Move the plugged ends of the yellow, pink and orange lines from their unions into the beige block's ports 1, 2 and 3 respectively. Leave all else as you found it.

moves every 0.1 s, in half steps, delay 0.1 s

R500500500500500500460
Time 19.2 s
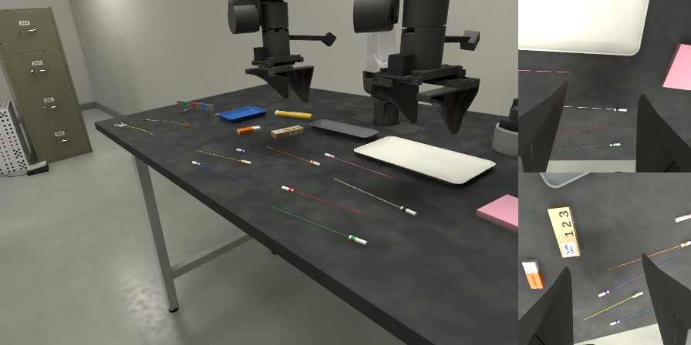C524 R517547456501600499546499411075 L565547389501600501545500411075

R494504494499504502460
R484508484497512505466
R471520470499526511500
R457532458498544517500
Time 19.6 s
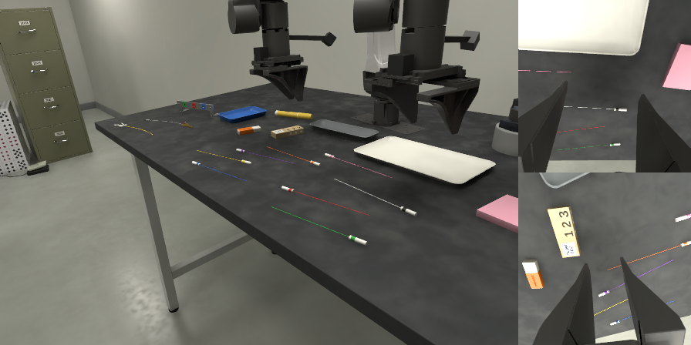C524 R516547456500600499545499411028 L565547389501600501545501411075

R439544444498562524500
R426554430499578531500
R411554417498590538500
R396548407497598544500
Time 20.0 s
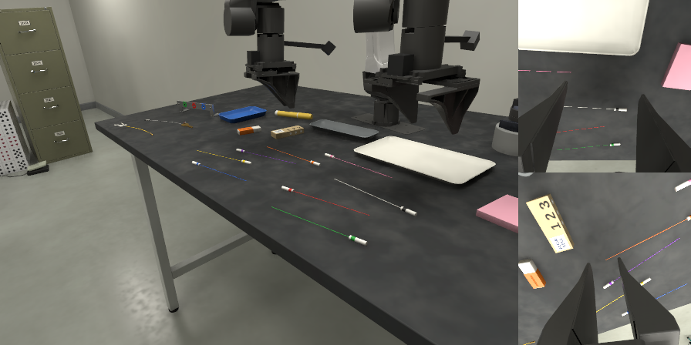C524 R510551449490600499523501403028 L565547389501600501545501411075

R388544401497602548500
R386544400498604549500
R389542403503606549500
R394540411508606548500
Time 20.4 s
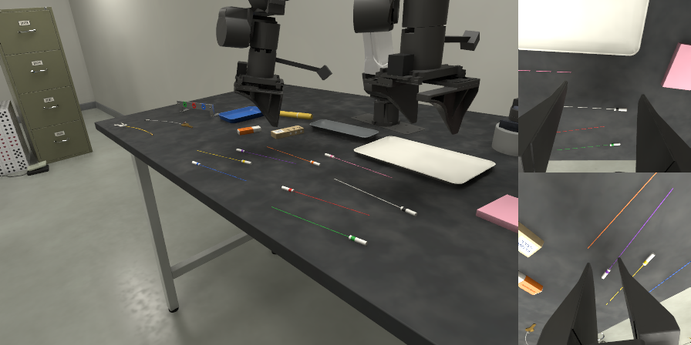C524 R500558438477597507485503401028 L565547389501600501545501411075

R405540424513600543500
R416542436514592537500
R432536454513576530500
R451530473511558522500
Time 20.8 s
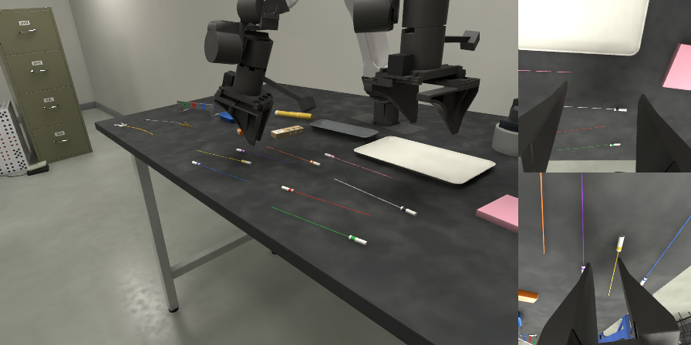C524 R489563427467592521450502413028 L565547389501600501545501411075

R472520489510542515500
hold
hold
hold
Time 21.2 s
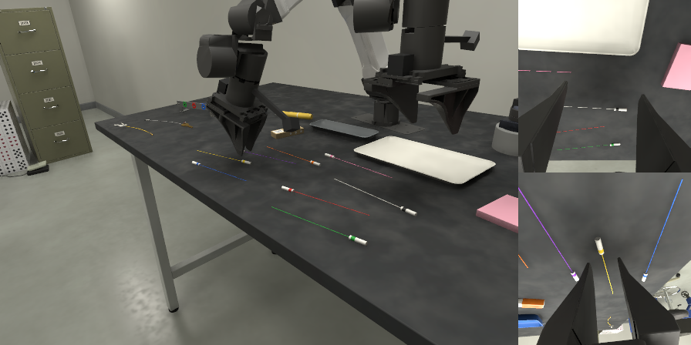C524 R485565426466589529437501422028 L565547389501600501545500411075

R498506499
R499516502
R499530506504504502500
R500540509
R501550510504506502500
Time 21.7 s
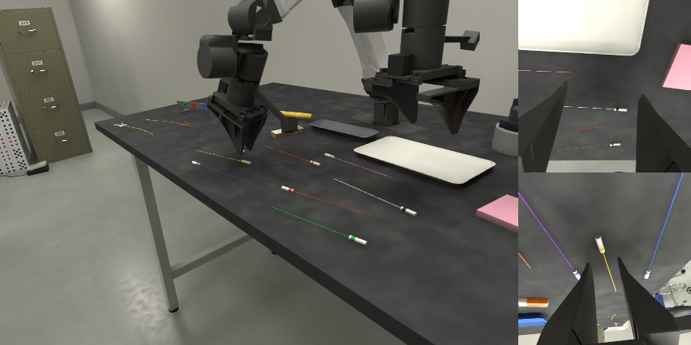C524 R485565426465589530435500424028 L565547389501600501545500411075

R501554510
R500552509
R497548505504504502500
R499548506504504500500
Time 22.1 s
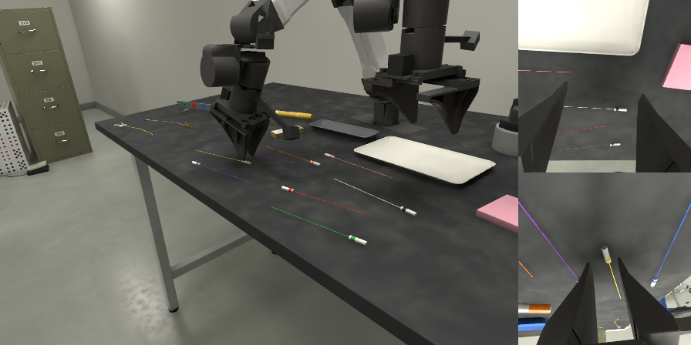C524 R486570427466589531435501424028 L565547389501600501545500411075

R502542505
hold
hold
R501534507505502498479
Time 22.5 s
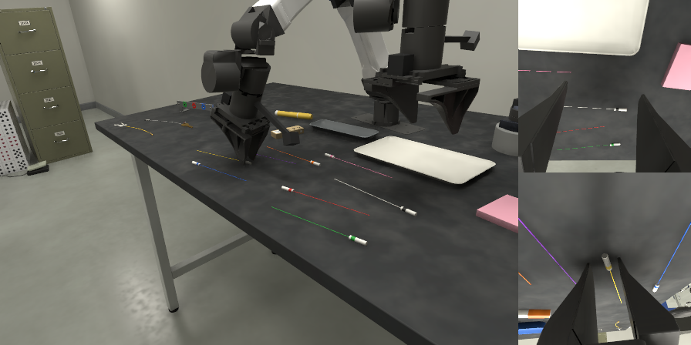C524 R486571427466589531434501425028 L565547389501600501545500411075

hold
hold
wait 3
R497496501501502503500 L497496501501500503460
R492462498496502507500 L496492503501500503460
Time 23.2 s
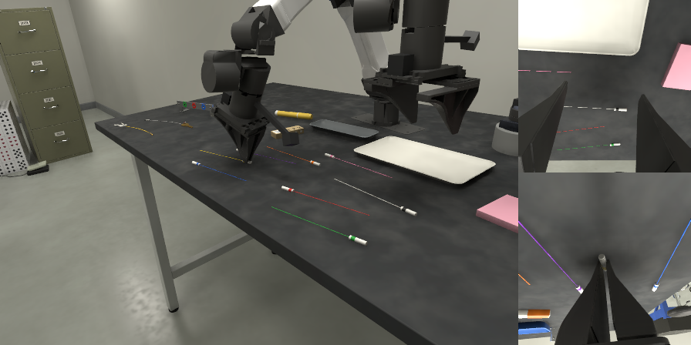C524 R486571427465589531434501425005 L565547389501600501545501411075

R492444498 L496490503503500504460
R493432496 L495492502
R496422491494496506500 L489496503501504507500
R499418486494486506500 L481500506498510508500
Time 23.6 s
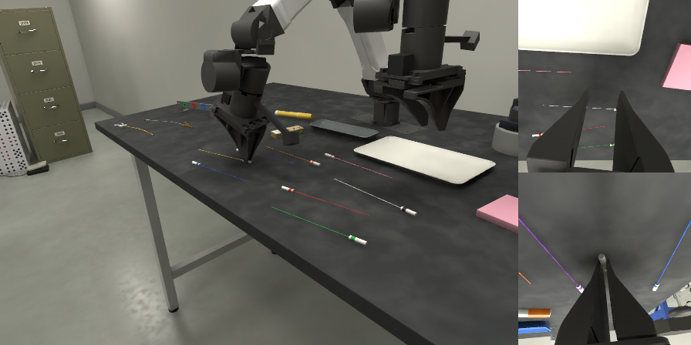C524 R486569427466589531434501425005 L565547389501600501545501411031

R506432485495472504500 L472504505498516512500
R512454486497456501500 L462508502495524518500
R517470486501438498500 L452512501493532521500
R518482483501420498500 L447516501491540525500
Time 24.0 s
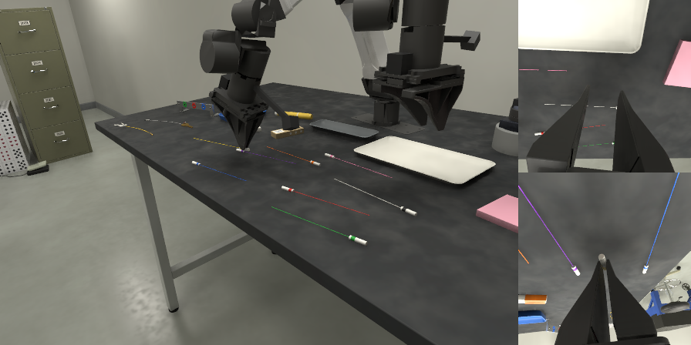C524 R485561426461588526442498419005 L564546389497600501540502408031

R520490479501408498500 L449512497490546527500
R516490475500400500500 L451506494490550531500
R507486474499396502500 L447506492492550532500
R502482476498394504500 L446510491492552532500
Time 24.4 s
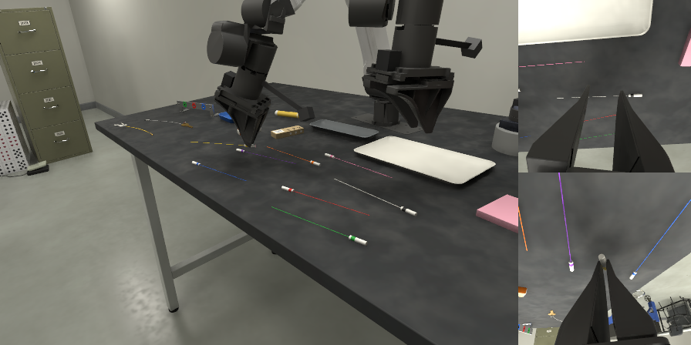C524 R489562426458589514472502404005 L558547389487599499524502403031

R499482477497392505500 L445514484494550533500
R500484479497392505500 L441512479494550533500
R501486478498390504500 L438506485499550536500
R503488481500390504500 L437498491503552536500
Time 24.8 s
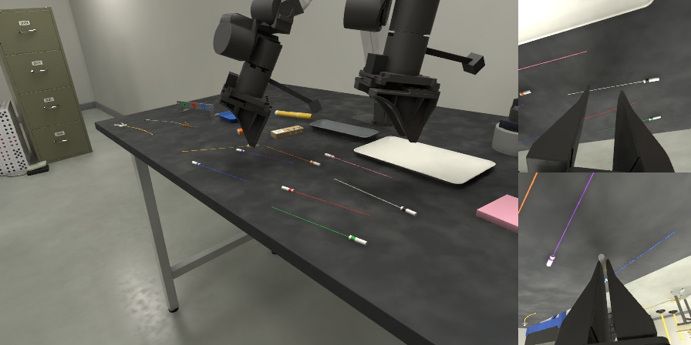C524 R490562424456590498508502400005 L554551387480598500507501400031

R509490487500390500500 L435494494507552538500
R519494490502390496500 L435494494507552538500
R517500489502390496500 L437494495508552536500
R511506483500390496500 L437496495510554537500
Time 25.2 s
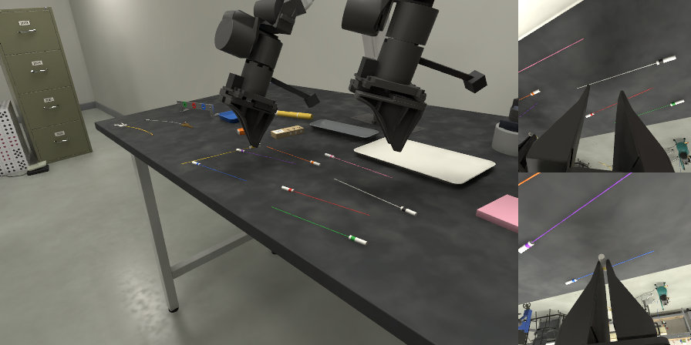C524 R491562422462591482549503413005 L548553386469595505488502401031

R511510483500390496500 L437496498510554537500
R513512484500388496500 L437494498511554538500
R513514484501388494500 L435492499511554538500
R514516483501388494500 L434494501512554536500
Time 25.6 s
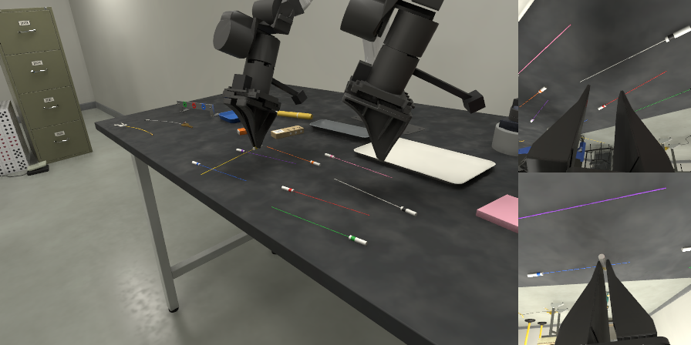C524 R493562421474591468580503441005 L542556385461591515469502405031

R516516484501388494500 L435510499514554533500
R519518485498388495500 L437526498513554525500
R525520484499388493500 L440532497514556524500
R528522481499386493500 L442534498514556524500
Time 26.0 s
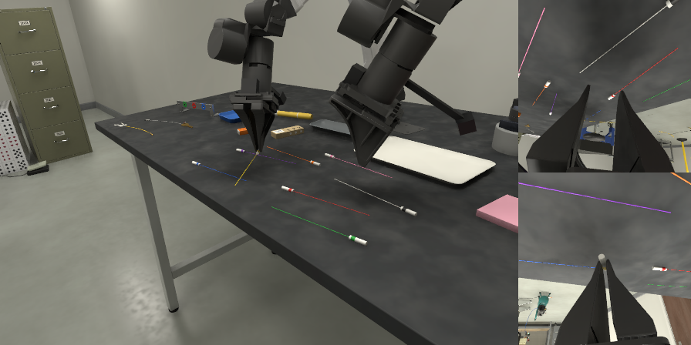C524 R494564418490592461598502480005 L535557384455585527451501413031

R530524482499386493500 L436528500515556526500
R529526484499388493500 L435520503517556527500
R528526486499396493500 L436516509518552526500
R526528489499404493500 L438514514517548523500
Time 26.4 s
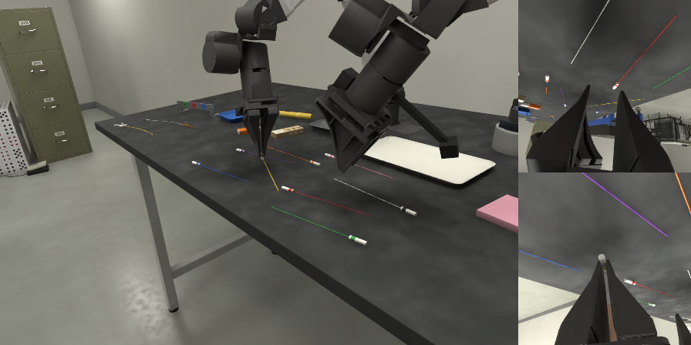C524 R496566416509592462597501523005 L527559382453579540434500424031

R525528491499422493500 L442512532515542519500
R524528490498440495500 L446508550512536516500
R522534494498458495500 L460510553507524508500
R519538494498472495500 L473516547503512499500
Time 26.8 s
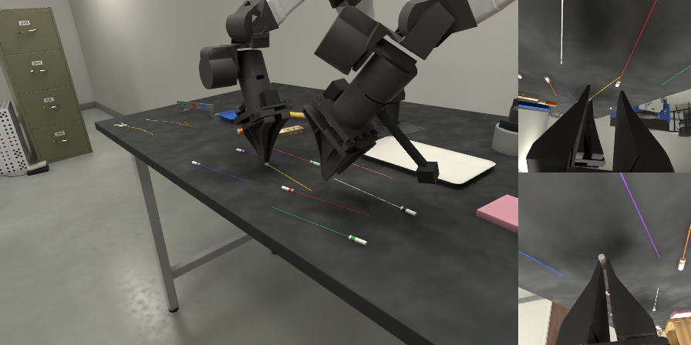C524 R498570416521592468585499552005 L521561384456574551423499436031

R516540495498482495500 L484520539500504496500
R517542498499488493500 L493522535
R519540499502492492500
hold
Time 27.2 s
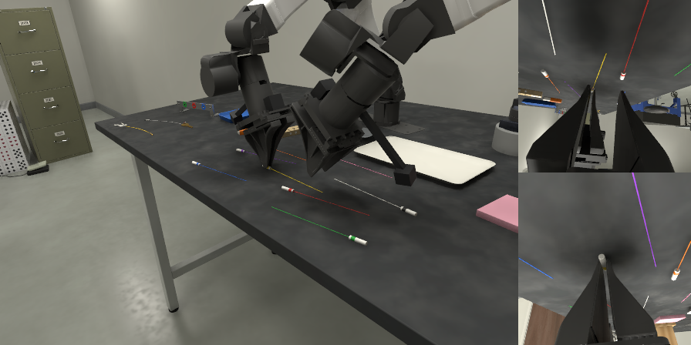C524 R498572416524592469581499559005 L518562389457572554421498439031

hold
L498514504
R514532499 L495512504500498496500
R512526502501498494500 L489510512504500500500
R508520507499500493500 L482510520508504502500
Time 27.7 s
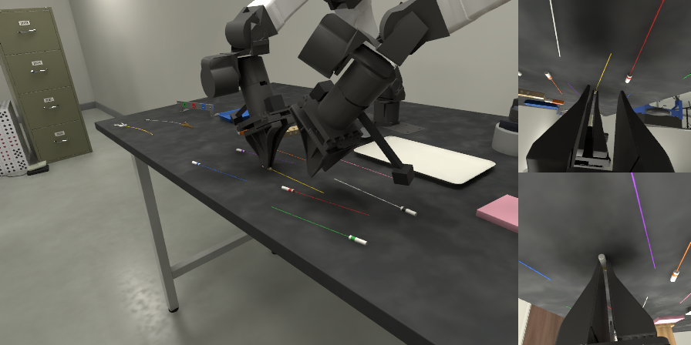C524 R498572416524592469581499559005 L518562390457573554421499439031

R504516505 L479520527
R503512504 L476534532511506501500
R503512499 L484552530508506498500
L500568525507506492500
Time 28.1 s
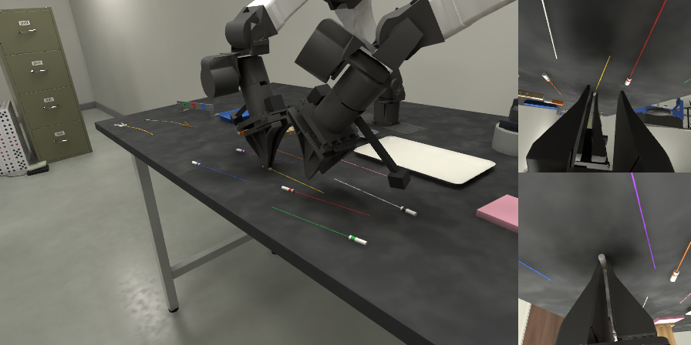C524 R498572417524592469581499558005 L517565391458572555421500439031

R504512497497500494500 L512576520504504488500
L519574515503502486500
L520562513
hold
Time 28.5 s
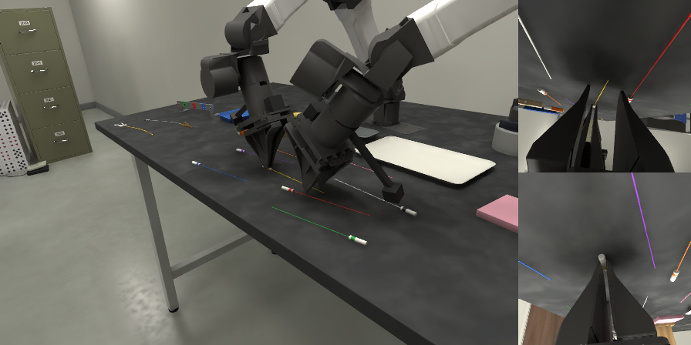C524 R498572416524592468581499558005 L517570392460572556420502440031

hold
hold
R515536510507500490500 L518522505500502496469
R528558520516500488500 L515500501498500499500
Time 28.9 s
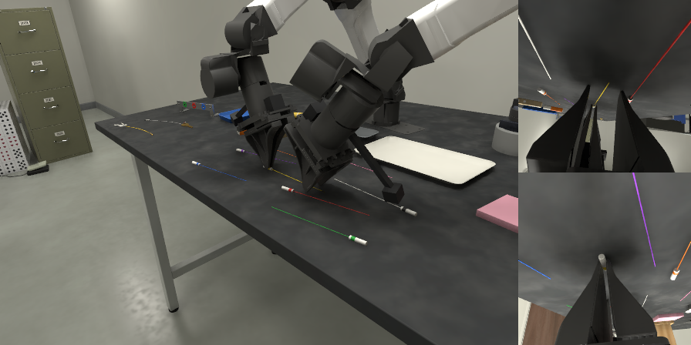C524 R498572416525591468581499558005 L516570392459572556421502439017

R540580531521498482500 L520494502
R547600544528498479500 L522498496497500494500
R534604564533502481500 L538514468491494484500
R520604581537504486500 L553536436484488471500
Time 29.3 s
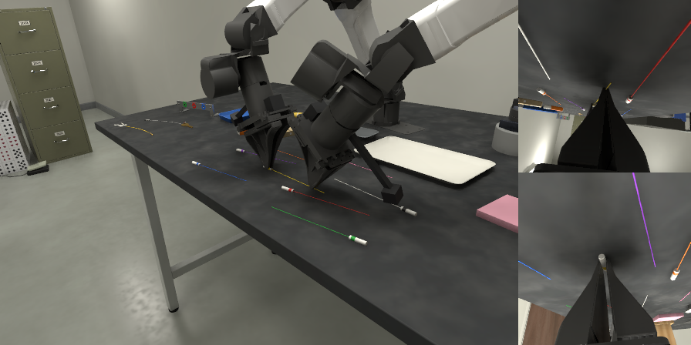C524 R499572416525592469581498558005 L516570392459572556420502440000

R513604589541506488500 L562562411482484461500
R510602592541506491500 L570582397480482453500
R509602593 L568572403480480457500
L566560415479480464500
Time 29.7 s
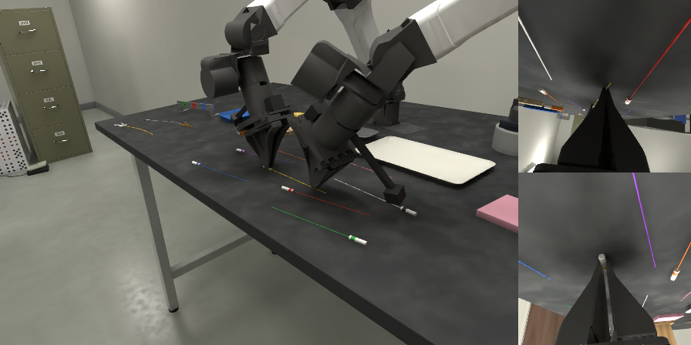C524 R498572417524592469582498558005 L517570388461573556421505438000

L566570420477482463500
L565580426477486463500
L561568433481490467500
R511602590 L558552436482490474500
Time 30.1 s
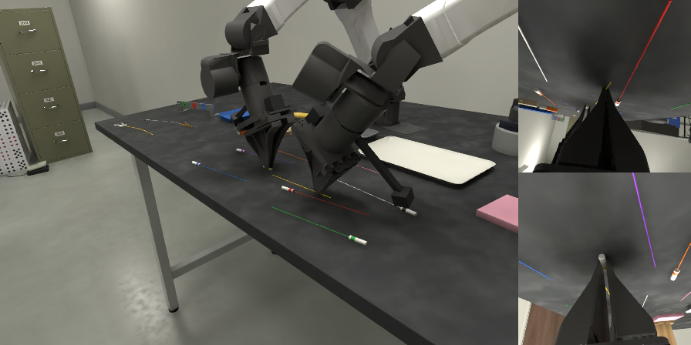C524 R498572417524592469582498558005 L518571386460574554423505437000

R512602586 L553544440485492478500
R516600584539504487500 L549536447486494483500
R521600575537504486500 L537522465491498491500
R528598565534502484500 L523504487496504500500
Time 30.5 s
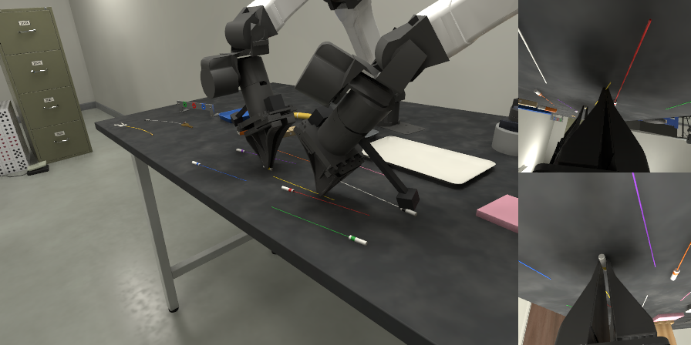C524 R498572417524592468582498558005 L519570383460574554423505436000

R532592554530500482500 L512486507500508509500
R536586542527500483500 L504470518503510515500
R535580537525500484500 L499466522505510516500
R532574533522500485500 L496466525506510515500
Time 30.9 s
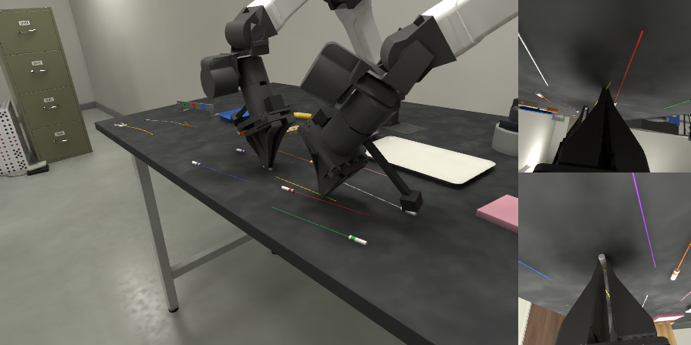C524 R498572417525592468582498558005 L520570384459573555422503438000

L493466521
L493466521
hold
hold
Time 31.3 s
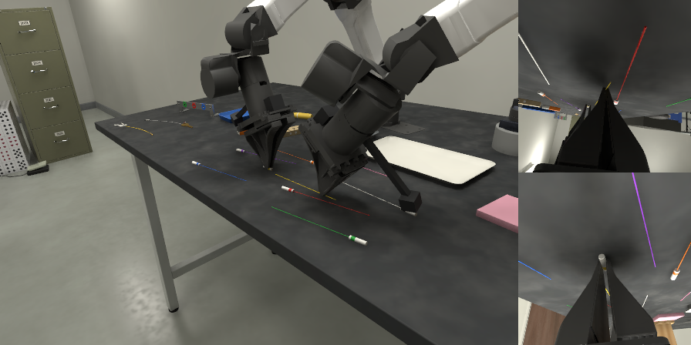C524 R499572416525592468581498558005 L519569385459572556421502439000

L495470513503506511500
R528574536
R518538521514500491500 L493462508503504511500
R504478497500502500500 L491452500502502508500
